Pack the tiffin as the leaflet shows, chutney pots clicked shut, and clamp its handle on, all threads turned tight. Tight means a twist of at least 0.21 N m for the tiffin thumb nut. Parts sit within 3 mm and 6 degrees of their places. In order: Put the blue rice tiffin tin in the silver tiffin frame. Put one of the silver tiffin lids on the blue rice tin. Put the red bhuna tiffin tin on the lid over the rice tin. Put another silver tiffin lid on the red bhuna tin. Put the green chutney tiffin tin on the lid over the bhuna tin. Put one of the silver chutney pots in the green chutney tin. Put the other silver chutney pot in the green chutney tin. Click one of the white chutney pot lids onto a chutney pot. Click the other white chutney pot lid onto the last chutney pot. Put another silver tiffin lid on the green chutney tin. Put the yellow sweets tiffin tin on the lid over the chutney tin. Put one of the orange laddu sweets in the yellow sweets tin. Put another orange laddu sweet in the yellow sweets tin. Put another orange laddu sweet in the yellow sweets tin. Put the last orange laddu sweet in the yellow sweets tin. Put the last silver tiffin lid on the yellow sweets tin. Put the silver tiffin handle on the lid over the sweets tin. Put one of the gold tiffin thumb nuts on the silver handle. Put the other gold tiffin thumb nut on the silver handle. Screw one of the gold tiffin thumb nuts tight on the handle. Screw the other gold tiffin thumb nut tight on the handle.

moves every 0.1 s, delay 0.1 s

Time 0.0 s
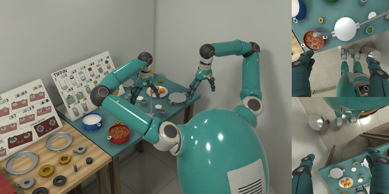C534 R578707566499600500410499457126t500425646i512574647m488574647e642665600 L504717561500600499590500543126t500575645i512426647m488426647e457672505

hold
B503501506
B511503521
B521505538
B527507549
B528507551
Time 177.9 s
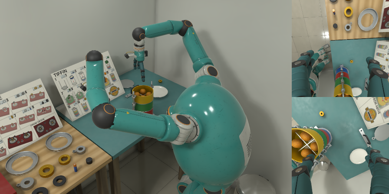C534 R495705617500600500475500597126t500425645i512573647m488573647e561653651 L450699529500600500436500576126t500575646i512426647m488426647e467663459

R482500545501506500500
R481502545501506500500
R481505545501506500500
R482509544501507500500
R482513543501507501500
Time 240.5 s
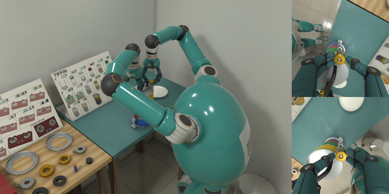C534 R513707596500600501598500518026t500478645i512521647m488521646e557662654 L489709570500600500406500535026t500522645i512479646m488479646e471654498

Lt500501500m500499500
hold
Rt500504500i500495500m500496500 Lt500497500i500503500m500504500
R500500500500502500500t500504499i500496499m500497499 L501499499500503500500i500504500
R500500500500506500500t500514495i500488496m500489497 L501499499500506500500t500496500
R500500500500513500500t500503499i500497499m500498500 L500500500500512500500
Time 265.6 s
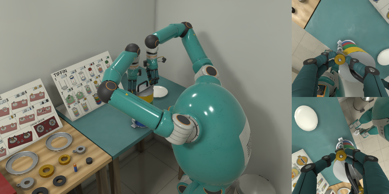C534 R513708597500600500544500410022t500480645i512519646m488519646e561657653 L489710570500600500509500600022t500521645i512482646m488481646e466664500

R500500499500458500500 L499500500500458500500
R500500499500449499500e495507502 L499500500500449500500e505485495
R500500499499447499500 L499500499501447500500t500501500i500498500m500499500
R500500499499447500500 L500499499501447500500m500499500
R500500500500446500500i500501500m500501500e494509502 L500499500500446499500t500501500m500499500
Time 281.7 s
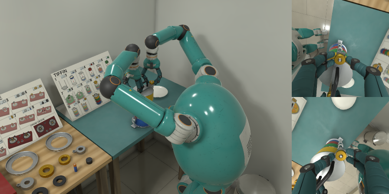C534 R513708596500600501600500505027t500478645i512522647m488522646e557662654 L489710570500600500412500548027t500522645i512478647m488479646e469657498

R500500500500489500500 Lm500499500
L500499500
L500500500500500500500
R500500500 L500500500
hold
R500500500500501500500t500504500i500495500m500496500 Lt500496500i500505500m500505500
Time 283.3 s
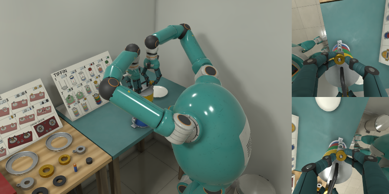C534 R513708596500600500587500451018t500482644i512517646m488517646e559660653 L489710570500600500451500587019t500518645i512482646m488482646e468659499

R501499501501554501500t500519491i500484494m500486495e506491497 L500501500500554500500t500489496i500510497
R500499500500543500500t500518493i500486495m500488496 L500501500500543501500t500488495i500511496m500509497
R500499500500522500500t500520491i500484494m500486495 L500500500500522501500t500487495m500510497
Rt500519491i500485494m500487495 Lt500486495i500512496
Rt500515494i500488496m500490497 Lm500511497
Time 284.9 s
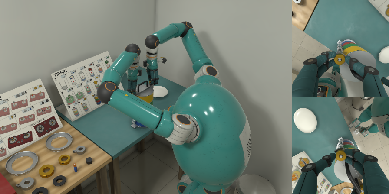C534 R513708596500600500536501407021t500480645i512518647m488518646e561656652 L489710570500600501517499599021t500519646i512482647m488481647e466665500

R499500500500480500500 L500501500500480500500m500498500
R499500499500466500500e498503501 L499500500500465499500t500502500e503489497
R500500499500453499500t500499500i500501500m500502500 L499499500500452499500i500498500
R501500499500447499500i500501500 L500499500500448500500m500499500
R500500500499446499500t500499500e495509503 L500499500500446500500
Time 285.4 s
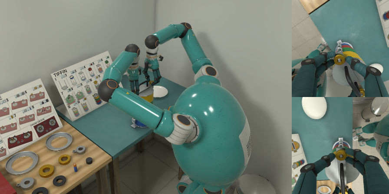C534 R513708596500600501578501437025t500478645i512521646m488520646e559659653 L489710570500600500465500594026t500522645i512479646m488479647e467661499

R500500500499447500500t500499500i500501500 L500500499500446499500m500499500
R500500499500450500500e495506501 L499500499501450500500t500501501
R500500499500469500500t500499500m500501500 L500500499500470500500
R500500500500489500500 L500499500500489500500t500501500
hold
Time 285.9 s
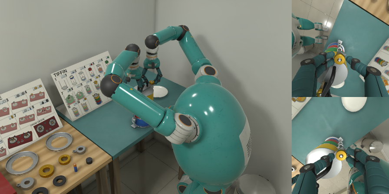C534 R513708596499600500598500521028t500477645i512522647m488522646e557662654 L489710570500600500406500533028t500523646i512478646m488478647e470655498

hold
R500500500500501500500t500504500i500496500m500497500 L500500500500502500500t500496500i500503501
R500500501500502500500i500495500m500496500 L501500500500503500500t500495500i500504501
R500500501500503500500t500504500 L501500500500503500500i500504500
R500500501500505500500t500504500i500496500m500496500 L500500500500504500500t500498499m500503499
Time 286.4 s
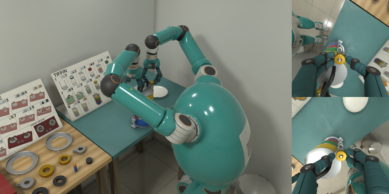C534 R513708596500600500598500521024t500479645i512520647m488520646e557663654 L489710570500600500406500533026t500521645i512480647m488477647e470655498

R500500500500511500500t500505498i500496498m500497499 L500500500500511500500t500488496i500509497m500511497
R500500500500520500500t500517493i500487495m500488496 L500500500500521500500t500484493i500512495m500514495
R500500501500535500500t500526487i500480491m500480492 L501500500500535500500t500487495i500509496m500509497
R500499501500547500500t500524488i500481492e506490497 L502500500500547500500t500486494i500510496m500509497
R500499500501553501500t500523489 L502500500500552501500t500484493i500512496m500511497
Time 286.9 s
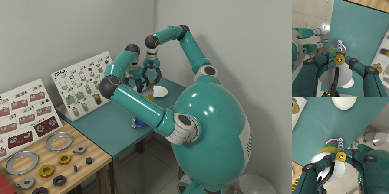C534 R513708597500600500599500487018t500483644i512517646m488518646e558662654 L489710570500600500422500563019t500518645i512483646m488482645e469658498

R500499500501555501500t500521490i500482493m500482493 L502500500499554501500t500481491i500514495m500513495
R500499500500554501500e506491497 L501500500499555501500t500479490i500516494m500514495e496510504
R500499500500550501500t500520491i500483494 L501500500500550500500t500477489i500518493m500516494
R500499500501531500500m500483494 L501500500500531500500t500478490i500517494m500515495
R499499500500511500500 L500500500t500484493i500513495m500510496
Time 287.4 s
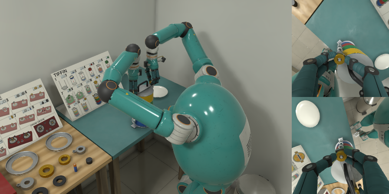C534 R513708597500600500543500410017t500483644i512517646m488518646e561657653 L490710570500600500510500600018t500518644i512483646m488483645e466664500

hold
Rt500519492i500484494m500484494 L500500500500500500500t500482492i500515494m500512495
Rt500514494i500488496m500488496 Lt500486494i500512496m500510497
Rt500505498i500496499m500496499 Lt500495498i500504499m500503499
R499499500500498500500t500499500i500501500m500501500 L500500500500499500500t500501500i500499500m500499500
R498499500500497500500t500498500i500502500m500502500 L500500500500497500500t500502500i500498500m500498500
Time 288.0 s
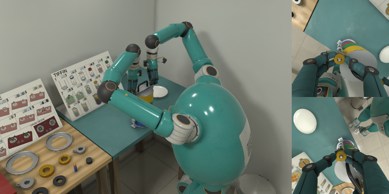C534 R513708597500600500534500406018t500482645i512517646m488518646e561656653 L490710570500600500519500598019t500518644i512482646m488482645e466665501

R499500500501495500500t500498500i500503500m500503500 L500500500500495500500t500502500i500498500m500498500
R499500500501488500500 L499500500500488500500
R500500499500479500500e499501500 L499500499501479500500
R500500499499465500500m500500499 L499500500501465499500
R500500499500452499500 L500500500500453499500
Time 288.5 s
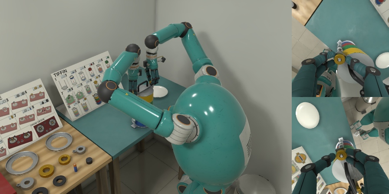C534 R513708597500600501552501414025t500480645i512521647m488522646e560657653 L489710570500600500500500600024t500521645i512479646m488480646e466664500

R500501500500447499500t500499500m500499500e494508502 L500500500500447500500e507485496
R500500499499447500500t500498500i500501500m500501501 L499499499500447500500t500501500i500499500
R501499499499446500500 L499499499500446499500
R501500499500450499500e495507502 L500500500501450499500
R500501500500469500500t500499500 L500500499500469500500
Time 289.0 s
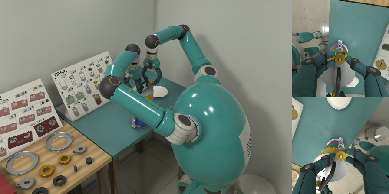C534 R513708596500600500600500505027t500478645i512522647m488522646e557663654 L489710570500600500412500548025t500522645i512479646m488480646e470656498

Lm500499500
Lt500501501m500498501
R500499500500500500500 L500500501500500500500i500499500
Rt500499501
R500500500t500503501i500495500m500496500 Lt500496500i500504500m500503500
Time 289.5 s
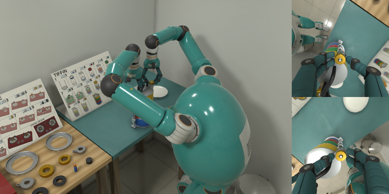C534 R513708596499600500597500522028t500477645i512522647m488522647e557663654 L489710570500600500405500531027t500523645i512478646m488478646e470655498

Rt500510500i500489500m500490500 Lt500495500m500504500
Rt500508497i500493498m500493498 L499501500500501500500t500495500i500505500m500505500
R500500499500501500500t500518492i500485494m500485495 Lt500497499i500501500m500501500
Rt500529484i500477489m500478489 Lt500488495i500508497m500507497
Rt500531483i500476489m500476489 Lt500480491i500515494m500514495
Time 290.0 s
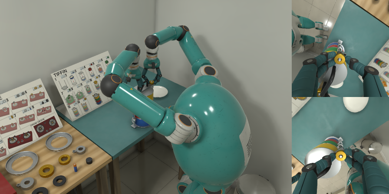C534 R513708596500600500598500522019t500481645i512517646m488517646e557663654 L489710570500600500405500532021t500520646i512481647m488481646e470655498

R500499500500502500500i500475489m500476489 L500500499500503500500t500480490i500516493m500515494
R500499500500511500500 L501500499500511500500t500479491i500517494m500516495
R500499500500521500500 L501500500500520500500i500517494
R500499500500525500500 L500500500500525500500t500479490m500516494
R500499500501526500500e504492498 L500500499500527501500m500515494
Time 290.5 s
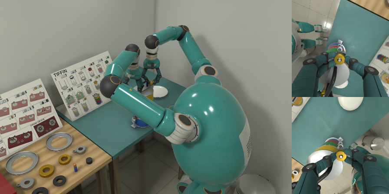C534 R513708596500600500600500505017t500482644i512516646m488516646e557662654 L489710570500600500412500547017t500517645i512482646m488483646e469656498

R500499500501527501500 L500500499500527501500t500480491i500516494m500514495
R500499500500527501500 L500500500500527500500
R500499500500527500500 L500500500500527500500t500481492i500515494m500513495
R500499500500526500500 L500500499500525501500
R500499500500520500500 L500500499500519501500t500482492
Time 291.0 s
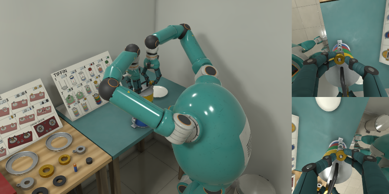C534 R513708596500600500590500456017t500482644i512516646m488516646e559660653 L489710570501600500446500584018t500517645i512482646m488483646e468660499

R500499500500512500500 L500500500500512500500
R500499500501509500500 L499500500500510500500m500512496
R500499500500509501500 L499500499500509500500t500481492i500518494
R500499500500509501500 L500500499500509500500
R500499500500509500500e503495498 L500500499500509501500
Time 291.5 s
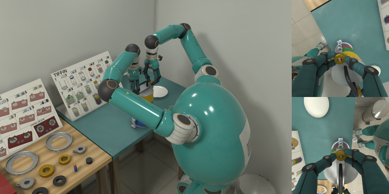C534 R513708596500600500575500434017t500482644i512516646m488516646e559659653 L489710570501600500469500595019t500518645i512480647m488484646e467662500

R499499500501509500500 L499500499500509501500e500499499
R500499500500509500500 L499500500500509500500
R500499500500509500500 L500500500500510500500t500482493i500516494
R500499500500509500500 L500500500501509500500t500483493i500515494m500511496
R500499500501509500500 L500500500501509500500t500484493i500514494
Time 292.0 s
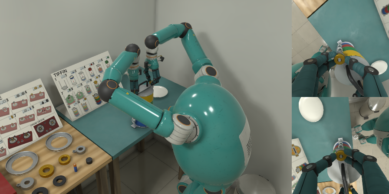C534 R513708596500600500563500422017t500482644i512516646m488516646e560658653 L489710570500600500487500599018t500518645i512482647m488483646e467663500

R500499500501509501500 L500500500500510500500t500485494i500513495m500510496
R500499500500513501500 L500500500500514500500
R500499501500517500500 L500500500500517500500i500512495
R499499500500515500500 L500500500500514500500
R499499500500509500500 L500500500500509500500
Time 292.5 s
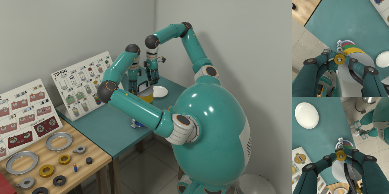C534 R513708597500600500543500410017t500483644i512516646m488516646e561657653 L489710570500600500510500599018t500518645i512482646m488483646e466664500

R500499500500504500500
hold
Lt500484494i500514495m500511496
hold
Rt500523489i500481492m500481492 Lt500488495i500510496m500508497
Rt500508497i500493498m500493498 Lt500496499i500504499m500503499
R499499500500499501500t500499500i500501500m500501500 Lt500501500i500499500m500499500
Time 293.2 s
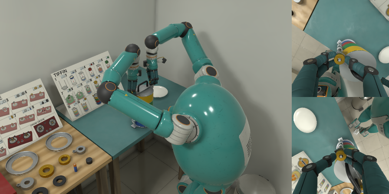C534 R513708597500600500536500407017t500482644i512516646m488516646e561657652 L489710570501600500518499598018t500518645i512482646m488483646e466665500

Rt500498500i500502500m500502500 L499500500500499500500t500502500i500498500m500498500
R500500501500499500500t500497500i500503500m500503500 L499500500500498500500t500503500i500497500m500497500
R500500500500498500500 L500500500500498500500
R499500500500496500500 L500500500500496500500t500502500m500498500
R500500500500490500500t500501500e499498498 L500500500500489500500m500499500
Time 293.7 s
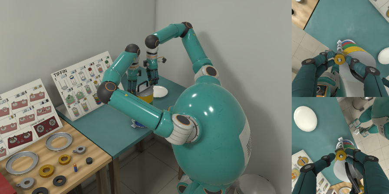C534 R513708597499600500539500408025t500478645i512520647m488520646e561657653 L489710570501600501514499599025t500521645i512479647m488480646e466665500

R500500500500480499500 L500500500500480500500
R500500499500465499500 L500500499500466500500
R500501499500453500500e496507502 L499501499500453500500t500501500
R500500499500448500500 L499500500500448500500i500499500m500499500e506486496
R501499499500447500500 L500499499500447499500t500501500
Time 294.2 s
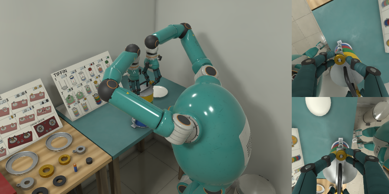C534 R513708596500600500590500456024t500479645i512521647m488520646e559659653 L489711570500600500446500584027t500523645i512478647m488479646e468660499

R500499499500446500500t500499500i500501500m500501500 L500498499501446499500
R500501500500451499500 L499501500500451499500
R500500500500470499500 L500500500500470500500
R501500500500489500500t500499500i500501500 L500500500500489500500
Rt500499500m500501500
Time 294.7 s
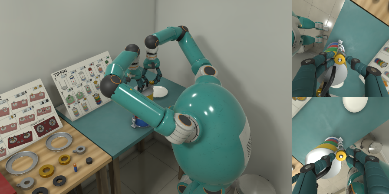C534 R513708596500600501598500522025t500479645i512521647m488521646e556663654 L489710570500600500405500531028t500523645i512478647m488478646e470655498

Rt500499500
L500500500
Rt500499500
R500501500
hold
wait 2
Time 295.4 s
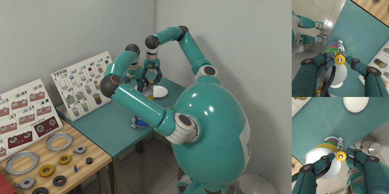C534 R513708596500600501597500523028t500477645i512522647m488522646e556663654 L489710570500600500405500531028t500523645i512478647m488478646e470655497

R499500500t500507501i500495500m500492500 Lt500492500i500509500m500507500
Rt500510501m500490500 L500499500500501500500t500497499i500503499m500502500
R500499500500501500500t500509500i500495500m500495500 Lt500494498i500505498m500504499
Rt500506497i500495498m500496498 L500500500
Rt500518491i500485494m500486494 Lt500492498i500506499m500506499
R500500500500502500500t500528484i500477489m500477489 L501500500500502500500t500491498i500506499m500507499
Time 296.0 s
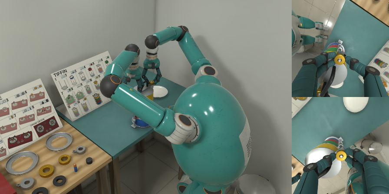C534 R513708596500600501598500522020t500481646i512519647m488518647e556663654 L489710570501600500405500532021t500520645i512482646m488480646e470655497

R500500500500510500500t500525487i500480492m500480491e503495499 L501500500500511500500i500507498m500507498
R500499500500518500500t500522489i500483493m500482493 L501500500500520501500t500490497i500507498m500507498
R500499500500522500500t500525487i500480492m500479491 L501500500500524501500t500489496i500508498m500508497
R500499500500523500500t500527485i500478491m500477490 L500500500500526500500t500488495m500508497
R500499500500523500500t500530483i500476490m500474488 L500500500500526500500t500487495i500509497m500508497
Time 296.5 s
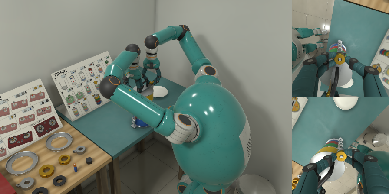C534 R513708596500600500600500494017t500483645i512517646m488518646e557662654 L489710570500600500419500559019t500519645i512483646m488483646e469657498

R500499500500522501500i500477490 L500500500500525500500t500486495i500511497
R500499500500518501500m500472487 L500500499499519500500i500512496m500509498
R499500499500496500500i500479490 L500500500500496500500t500485494m500509497
Lt500484494i500514495
L499500499t500483493i500515494m500509496
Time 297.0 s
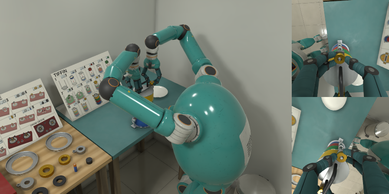C534 R513708597500600500597500476016t500484644i512515646m488520647e558661654 L489710570500600500434500575018t500518645i512482647m488484646e468660499

Li500516494m500510496
Lt500482492m500511496
Rt500522489i500485494m500476491 Lt500486494i500512495m500508497
Rt500508497i500495498m500492498 L499500499500499500500t500495498i500504499m500503499
R498499497t500499500i500501500m500501500 L499500498t500501500i500499500m500499500
Rt500498500i500502500m500502500 Lt500502500i500498500m500498500
Rt500497500i500502500m500503500 Lt500503500i500497500m500497500
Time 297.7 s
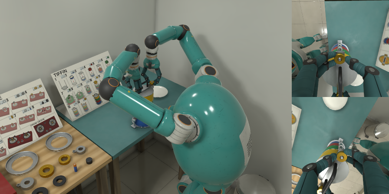C534 R513708597500600500597500476020t500482645i512517646m488522647e557661654 L489710570500600500433500574021t500520645i512481647m488483646e468659498

L499500499500499500500i500497500
R499500498i500500499 L500500499500498500500m500498500
R499500499500498500500t500499500m500500499 L500500500500496500500
R499500499500497500500 L500500500500493500500
R500500499500496500500 L500500500500488500500t500501500m500499500
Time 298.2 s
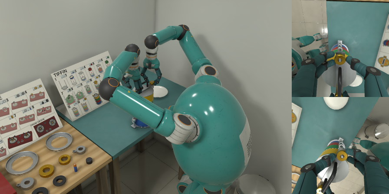C534 R512708596500600501598500478025t500480645i512521646m488523647e557661654 L489710570500600500429500570027t500522645i512478647m488479646e468659498

R500500499500495500500 L500500500501483500500
R500500500500495500500i500497499 L500500500501481500500m500499501
R500500500500495500500 L500500499500481500500
R500500500500495500500 L500500499500481500500m500499500
R499500500500495500500i500496499 L500500500500482499500
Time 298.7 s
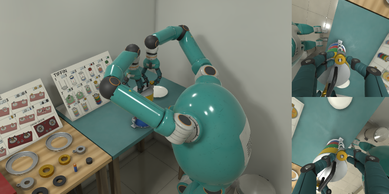C534 R513708596500600500599500487025t500480645i512521646m488523646e557662654 L489710570500600501410499543028t500523645i512478647m488478647e469657497

L499500500500489499500
L499500500500496500500
hold
R500500500i500495499
Rt500502501i500499500m500496500 Lt500496500i500505500m500503500
R501500499t500503501i500501500m500489500 Lt500490500i500511500m500511500
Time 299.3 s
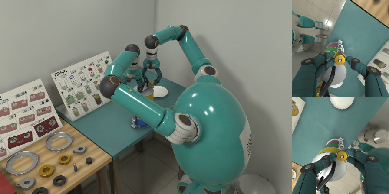C534 R513708596500600501600500491025t500480645i512520646m488523646e556662654 L489710570500600501405500530028t500523645i512478647m488478646e469656497

R502500499t500503501i500502501 Lt500493498i500506498m500505499
Rt500504500m500501500 Lt500482492i500513494m500513495
Rt500512495i500492498m500493497 L500500500500501500500t500472484i500521490m500521490
R500501500t500524488i500481493m500483492 Lt500470483i500522490m500523489
Rt500532481i500475489m500474488 L500499500500502500500t500470483i500523490m500525489
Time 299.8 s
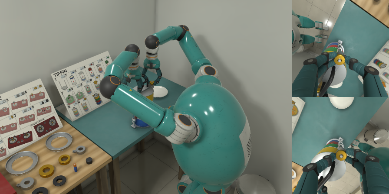C534 R513708596500600501600500491020t500482646i512521647m488519647e557662654 L489710570500600501405500531018t500518644i512484645m488482646e469656497

R501500500500502500500t500528484i500479491m500477489 L500499500500510500500t500471484
R501500500500505500500t500529484i500478491m500476490 L501499500500520500500
R501499500500506500500t500530483i500477491m500475489e503496499 L501499500500524501500
R501499500500506500500 L501499500500525501500e499502501
R501499500500506500500 L501499500500525501500i500520491
